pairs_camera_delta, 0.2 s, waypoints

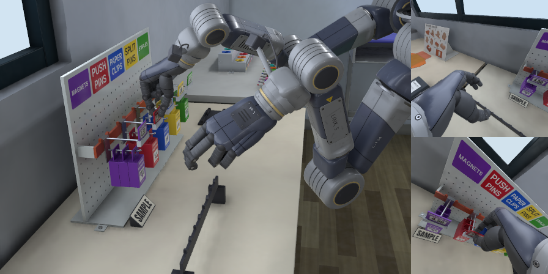R -111 -61 1067, -4 89 45, -92 -21 33, 0, tips 15 36 124, 17 55 126, 7 45 62, -10 43 56, -22 41 51. L 6 29 819, -34 58 74, 78 -27 57, 59, tips 15 -10 124, 24 -84 125, 6 -84 126, -10 -40 66, -22 -39 59. Base. Camera 1388, -3 -92 -40

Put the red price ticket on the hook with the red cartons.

R: position x=+0 y=+0 z=+0 grip=+10 thumb thumb_x=+0 thumb_y=-7 thumb_z=+0 index index_x=-2 index_y=+9 index_z=+0 middle middle_x=+0 middle_y=-1 middle_z=+4 ring ring_x=+0 ring_y=-2 ring_z=+3 little little_x=+1 little_y=-2 little_z=+3 | L: position x=+0 y=+0 z=+0 grip=-1 thumb thumb_x=+0 thumb_y=+0 thumb_z=+0 index index_x=+0 index_y=+1 index_z=+0 middle middle_x=+0 middle_y=+0 middle_z=+0 ring ring_x=+0 ring_y=+0 ring_z=+0 little little_x=+0 little_y=+0 little_z=+0 | base forward=+0 left=+0 turn_left=+0.0
